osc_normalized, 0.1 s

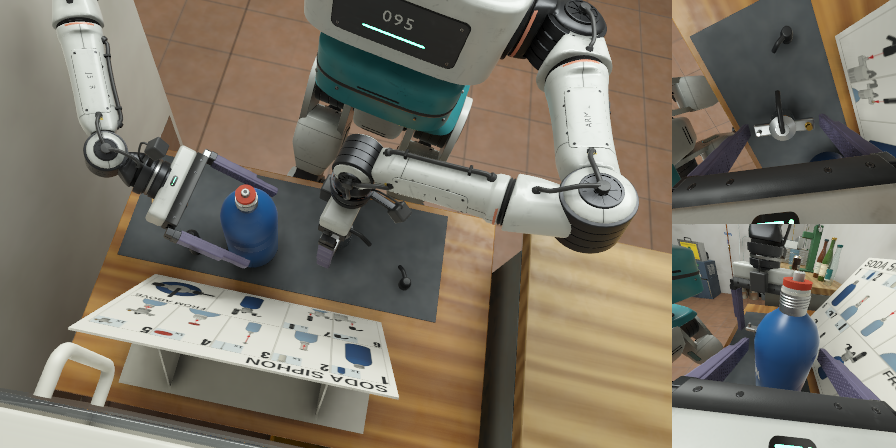R 433 -105 106, -8 92 -37, 100 9 0, 128. L 358 27 48, 0 0 -100, 100 -5 0, 128. Base. Camera 719 73 931, -38 -6 -92, -37 92 10

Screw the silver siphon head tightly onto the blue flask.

[0.000, 0.000, 0.000, 0.000, 0.000, 0.000, -0.37, 0.000, 0.000, 0.000, 0.000, 0.000, 0.000, -0.37, 0.000, 0.000, 0.000]
